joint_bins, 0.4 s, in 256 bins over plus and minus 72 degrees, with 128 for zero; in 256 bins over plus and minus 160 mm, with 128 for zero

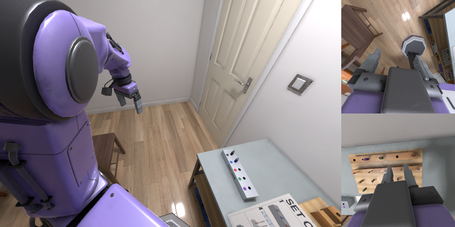R joints 123 109 69 77 -77 -94 39, 348 -766 250, 26 -22 -94, -66 -75 -1, 32. L joints 170 -14 -38 113 42 -81 -21, 382 411 422, 0 0 -100, 0 -100 0, 94. Torso joints 797. Base. Camera 121 42 759, 63 37 -68, 51 -86 0

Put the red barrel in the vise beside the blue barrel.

129 118 107 98 134 153 107 87 128 128 128 128 128 128 128 255 128 128 128 128
